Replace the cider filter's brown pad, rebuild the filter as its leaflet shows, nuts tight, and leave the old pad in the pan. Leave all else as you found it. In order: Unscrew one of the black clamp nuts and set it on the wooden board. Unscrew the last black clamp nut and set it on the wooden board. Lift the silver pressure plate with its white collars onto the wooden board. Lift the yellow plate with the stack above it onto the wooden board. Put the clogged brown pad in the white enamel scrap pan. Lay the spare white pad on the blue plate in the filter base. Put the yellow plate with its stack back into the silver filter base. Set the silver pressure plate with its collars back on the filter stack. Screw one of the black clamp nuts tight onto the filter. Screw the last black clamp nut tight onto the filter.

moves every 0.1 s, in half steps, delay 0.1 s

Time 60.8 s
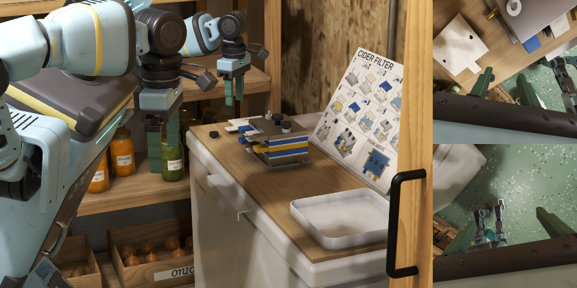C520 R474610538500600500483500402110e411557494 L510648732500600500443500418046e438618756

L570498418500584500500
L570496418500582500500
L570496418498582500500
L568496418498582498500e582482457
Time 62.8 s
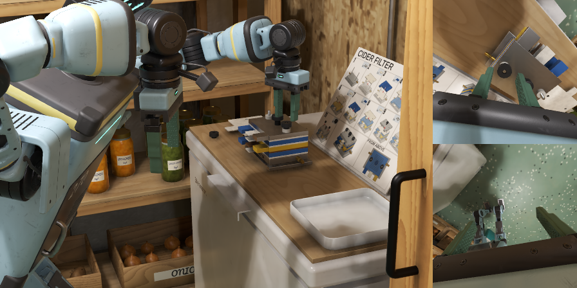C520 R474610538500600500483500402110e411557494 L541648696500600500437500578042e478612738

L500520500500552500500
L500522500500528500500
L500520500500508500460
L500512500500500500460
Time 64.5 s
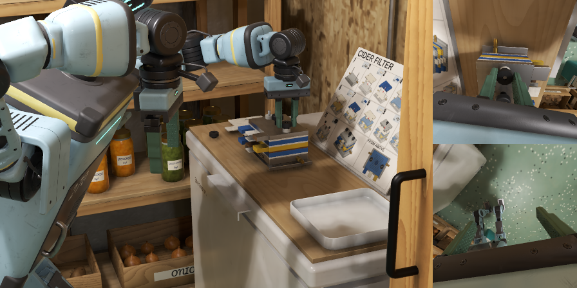C520 R474610538500600500483500402110e411557494 L541654696500600500403500474028e478613738

L500500500502390500500e500498500
L500500500502390500500
L500500500502388500500
L500500500502388500500e498496502
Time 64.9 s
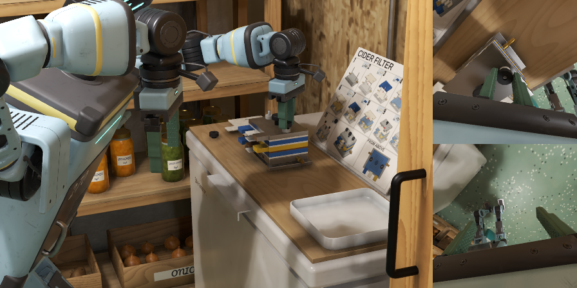C520 R474610538501600500483500402110e411557494 L541654696500600500453500412028e478613738

L500500500502390500500
L500500500502390500500
L500500500502388500500
L500500500502388502500e502494500
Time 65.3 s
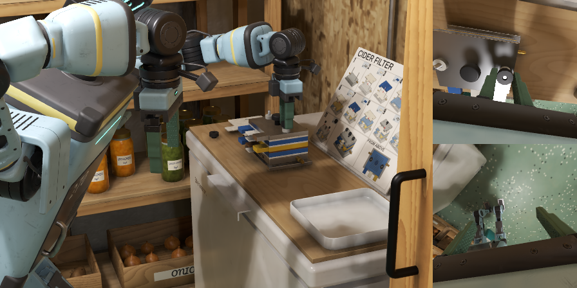C520 R474610538500600500483500402110e411557494 L541653696500600499534499406028e478613738

L500500500502390502500
L500500500502390502500
L500500500502390502500
L500500500502390502500e504494499
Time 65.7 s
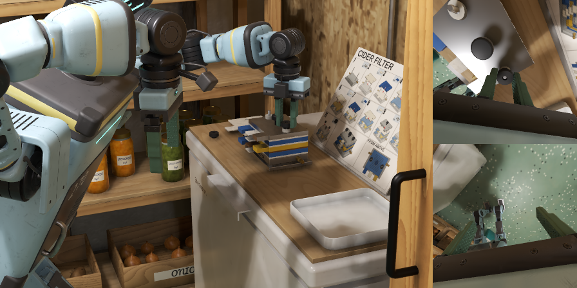C520 R474610538501600500483500402110e411557494 L541653696500600499592499462028e477612738

L500500500502388502500
L500500500502388502500
L500500500502398502510
L500500500500436502509
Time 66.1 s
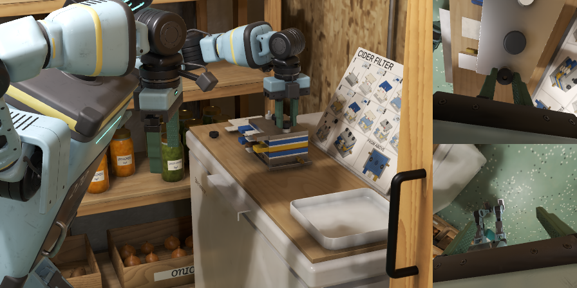C520 R474610538501600500483500402110e411557494 L541653696500600500591500542029e477612738

L500500500500476502500
hold
hold
hold
L500500500500550500500e501494504
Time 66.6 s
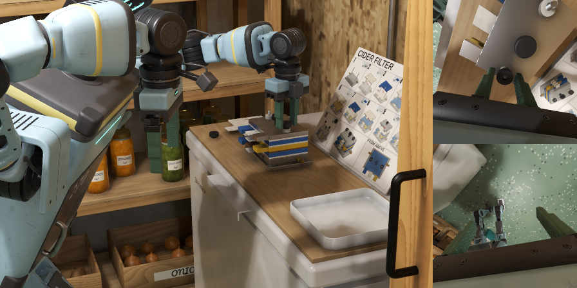C520 R474610538500600500483500402110e411557494 L541653696499600500581501558037e478612738

L500500500500598500500
L500500500498616500500
L500500500498618500500e498500502
L500502502498620500500
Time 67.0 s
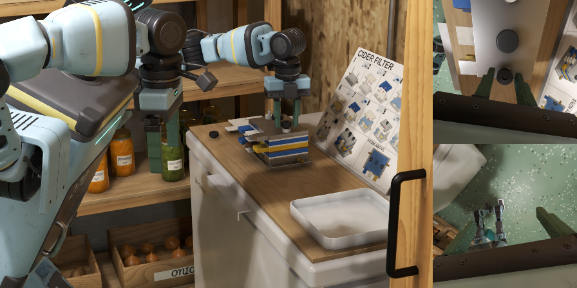C520 R474610538501600500483500402110e411557494 L541653696500600500600500505037e478612738

L500500500500618500500
L498500500500618500500
L500498500498618500500e500496502
L500500500498618500500
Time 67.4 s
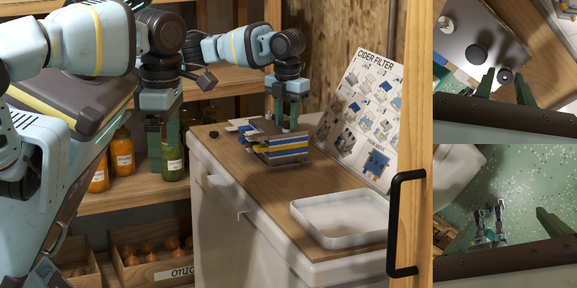C520 R474610538501600500483500402110e411557494 L541653696500600500567500425037e478613738

L500500500500618500500
L500502500500618500500
L500500500498618500500e498498502
L500500500498618500500
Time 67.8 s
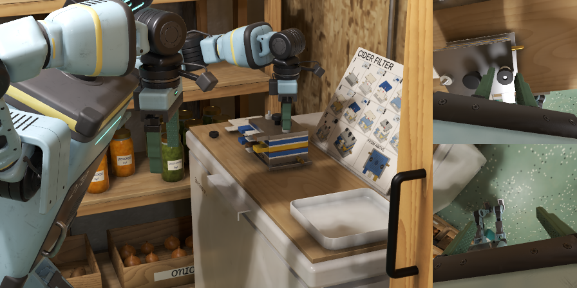C520 R474610538500600500483500402110e411557494 L541653696500600500485500401037e478613738

L500500500500618500500
L500500500500620500500
L500500500500620500500e502496500
L500500500500618500500
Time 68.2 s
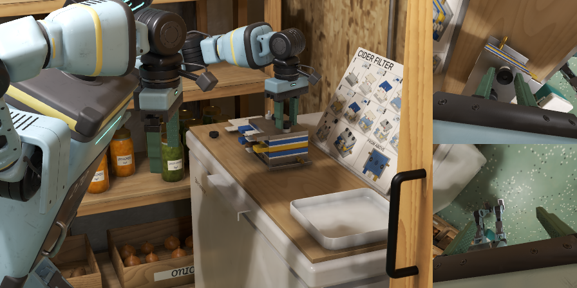C520 R474610538501600500483500402110e411557494 L541653696500600500414500450037e478613738

L500500500498618500500
L500500500498618500500
L500500500500618500500e500500500
L500500500500618500500
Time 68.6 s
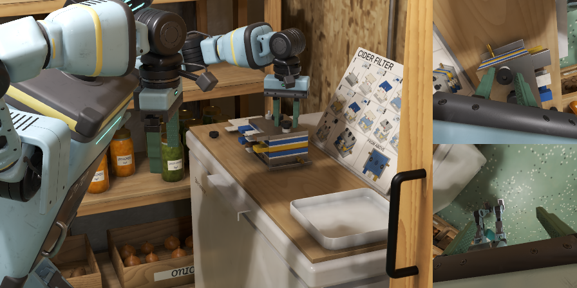C520 R474610538500600500483500402110e411557494 L541653696500600500406500535037e478613738

L500500500500618500500
L500500500498618500500e502496500
L500500500498618500500
L500500500498618500500
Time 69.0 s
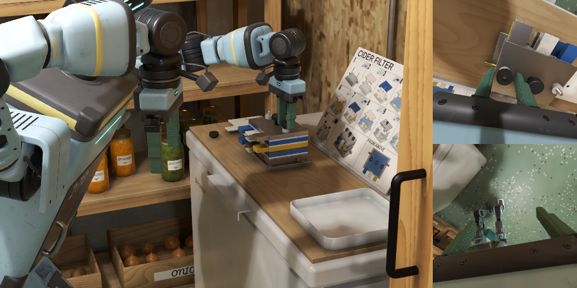C520 R474610538500600500483500402110e411557494 L541654696500600500468500595037e478613738

L500500500500610500463
L500500500500568500500
L500500500500524500500
L500500500500504500500
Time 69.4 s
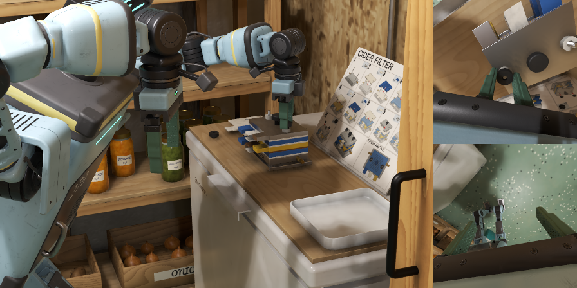C520 R474610538501600500483500402110e411557494 L541653696500600500540500592028e478614738

L500500500500492500500
L500500500500450500500e500496500
L500500500500406500500
L500500500500386500500e500496500
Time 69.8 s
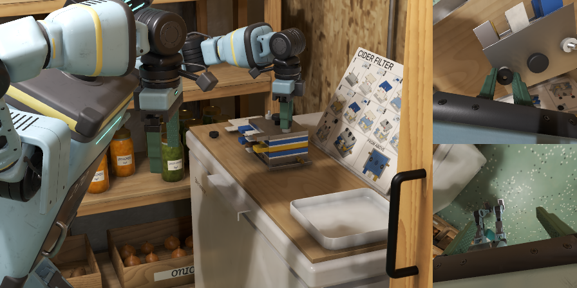C520 R474610538501600500483500402110e411557494 L541653696500600500527500596028e478614738

L500500500502382500500
L500500500502382500500
L500500500502382500500e500496500
L500500500502382500500
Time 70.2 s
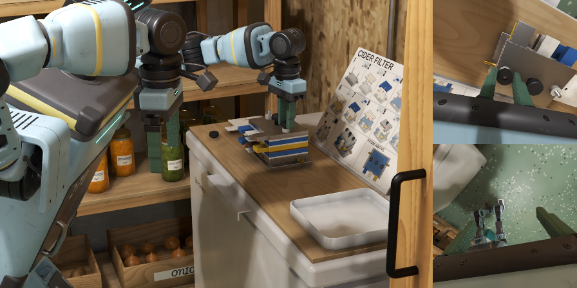C520 R474610538501600500483500402110e411557494 L541653696500600499444500583028e478614738

L500500500502382500500
L500500502502382502500e502494500
L500500500502382502500
L500500500502382502500
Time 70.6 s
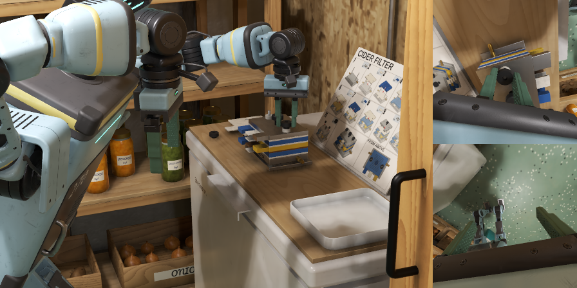C520 R474610538500600500483500402110e411557494 L541653696500600499400501510028e478613738

L500500500502382502500
L500500500502380502500e500496500
L500500500500380502500
L500500500500382500500
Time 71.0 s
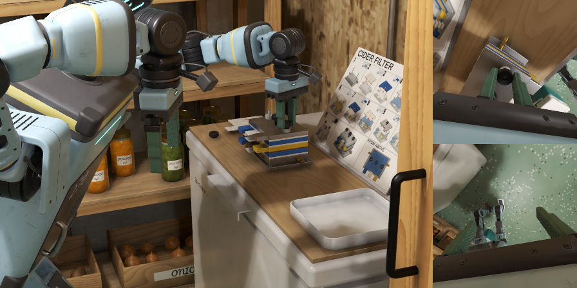C520 R474610538501600500483500402110e411557494 L541653696500600500430500429028e478613738

L500500500500382500500
L500500500502382500500e498496502
L500500500502382500500
L500500500502382500500
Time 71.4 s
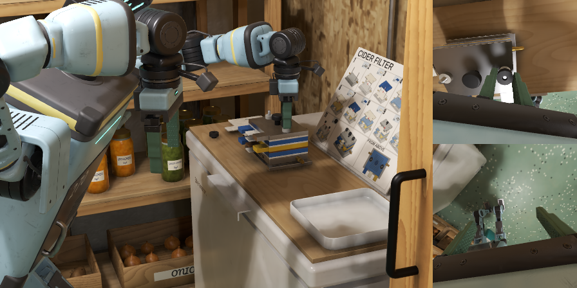C520 R474610538500600500483500402110e411557494 L541653696500600500511500401028e478612738

L500500500502380502500e502496500
L500500500502380502500
L500500500502382502500
L500500500502382502500e502498500
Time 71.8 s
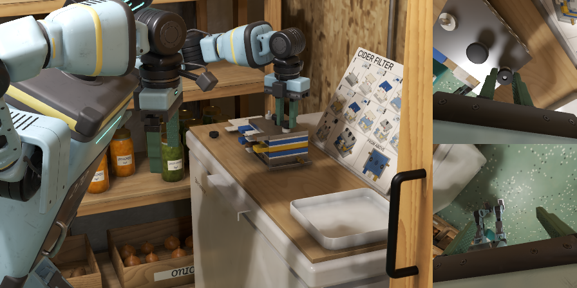C520 R474610538501600500483500402110e411557494 L541653696500600499584499446028e478612738

L500500500502382502500
L500500500502382502500
L500500500502390502510e502494500
L500500500502430502509
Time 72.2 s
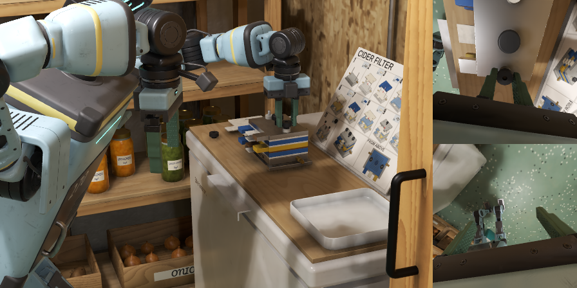C520 R474610538501600500483500402110e411557494 L541653696500600500595500531028e478612738

hold
L500500500500496500500
L500500500
hold
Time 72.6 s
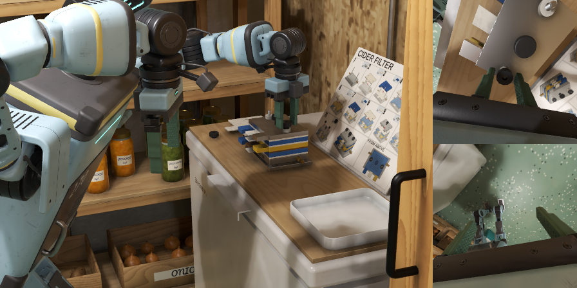C520 R474610538500600500483500402110e411557494 L541653696500600500581500558037e478611738

hold
L500500500500550500500
L500500500498600500500
L500500500498618500500e500500502
L500500500500618500500
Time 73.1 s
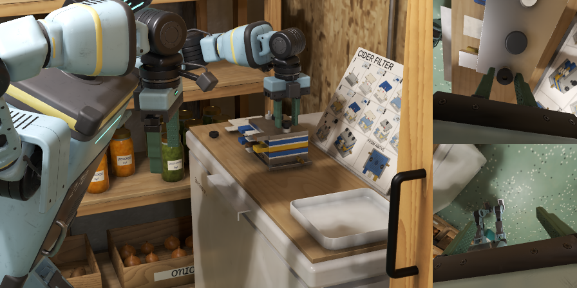C520 R474610538501600500483500402110e411557494 L541653696500600500597500526037e478612738

L500498500500618500500
L500500500500618500500e500500502
L500502500498618500500
L500500500498618500500
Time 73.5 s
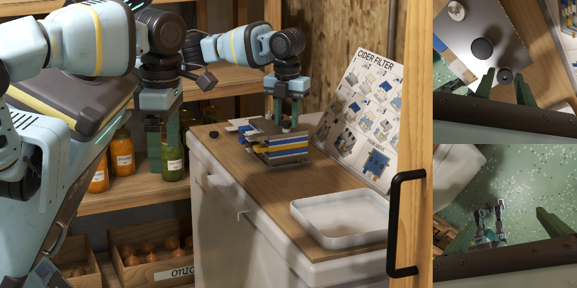C520 R474610538500600500483500402110e411557494 L541653696500600500581500442037e478612738

L500500502500618500500e500498502
L500500500500618500500
L500500500500618500500
L500500500500618502500
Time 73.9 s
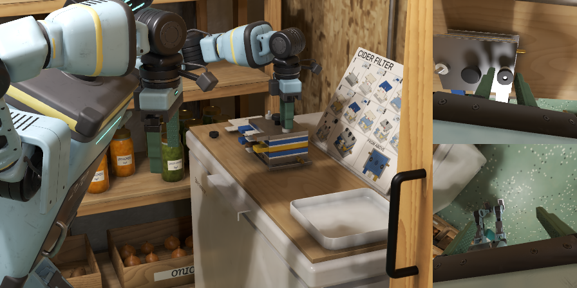C520 R474610538500600500483500402110e411557494 L541653696500600500506500400037e478612738

L500500500500618500500e502496500
L500500500498620500500
L500500500498618500500
L500500500500618500500
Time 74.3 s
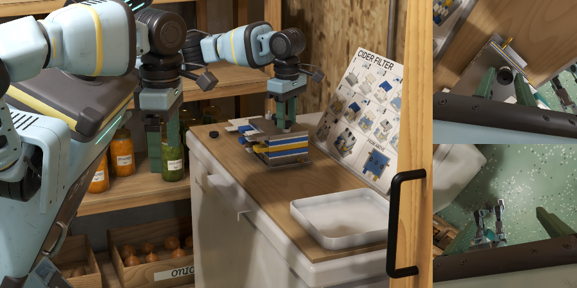C520 R474610538501600500483500402110e411557494 L541653696500600500426500432037e478612738

L500500500500618500500e502496500
L500500500500618500500
L500500500498618500500
L500500500498618500500
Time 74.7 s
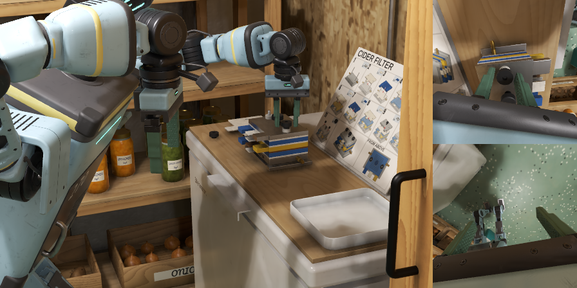C520 R474610538500600500483500402110e411557494 L541653696500600500401500514037e478612738

L500500500500620500500e500500500
L500500500500620500500
L500500500498618500500
L500500500498618500500e502498500
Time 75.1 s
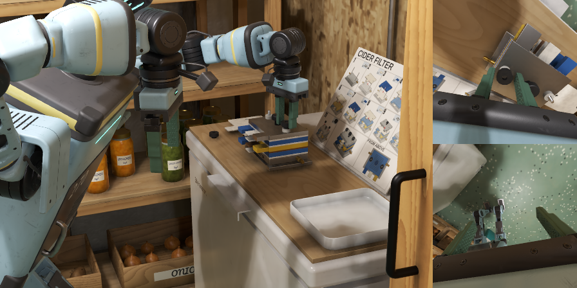C520 R474610538501600500483500402110e411557494 L541653696500600500449500586037e478613738

L500500500500618500500
L500500500500610500463
L500500500498568500500
L500500500500524500500
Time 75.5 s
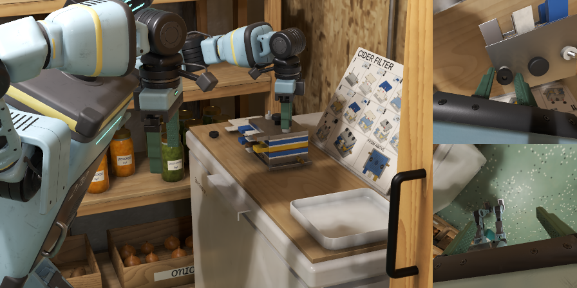C520 R474610538500600500483500402110e411557494 L541653696500600500532500595037e478614738

hold
L500500500500492500500
L500500500500450500500
L500500500500406500500e500496500
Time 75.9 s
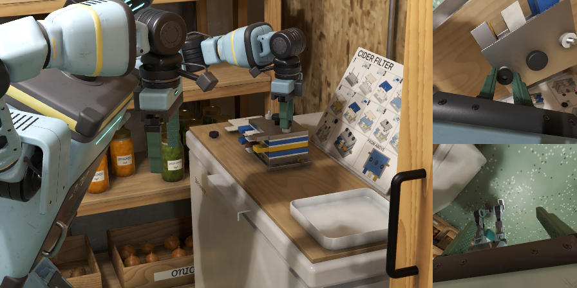C520 R474610538501600500483500402110e411557494 L541653696500600500540500592028e478614738

L500500500500386500500
L500500500502382500500
L500500500502382500500e498494502
L500500500502382500500
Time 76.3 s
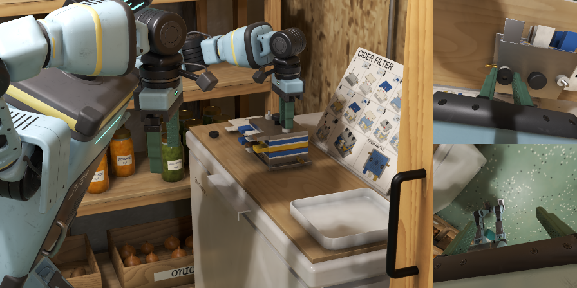C520 R474610538501600500483500402110e411557494 L541653696500600500464500593028e478614738

L500500500502382500500
L500500500502382500500
L500500500502382502500e504496497
L500500500502380502500
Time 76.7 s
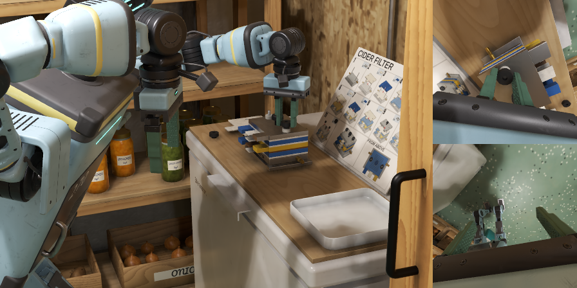C520 R474610538500600500483500402110e411557494 L541653696500600499405501532028e478613738

L500500500502380502500
L500500500502382502500e504498497
L500500500502382502500
L500500500500382500500
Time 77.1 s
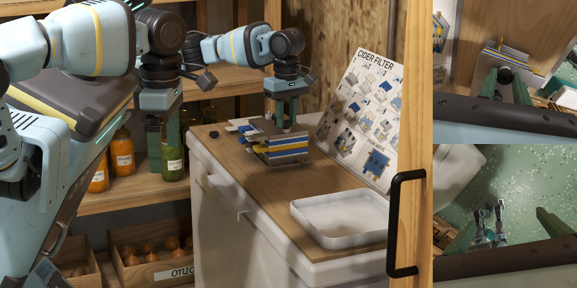C520 R474610538501600500483500402110e411557494 L541653696500600500416500446028e478613738

L500500500500382500500e498496502
L500500500502382500500
L500500500502382500500
L500500500502382500500e502496500
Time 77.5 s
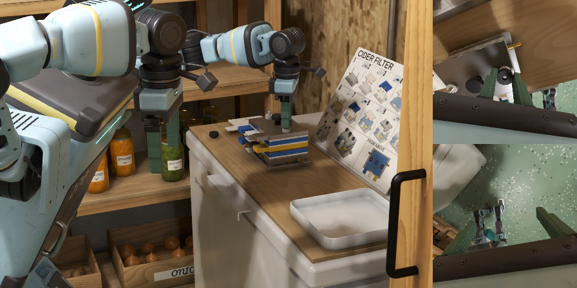C520 R474610538500600500483500402110e411557494 L541653696500600500488500401028e478612738

L500500500502380500500
L500500500502380500500
L500500500502382502500e500496502
L500500500502382502500
